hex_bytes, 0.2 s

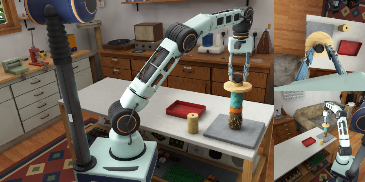R 433 426 1099, -1 100 0, -97 -1 24, 45. Base. Camera 726, -4 38 92, 100 9 0

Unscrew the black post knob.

7FF8028047FE7FECF9B1D800800800
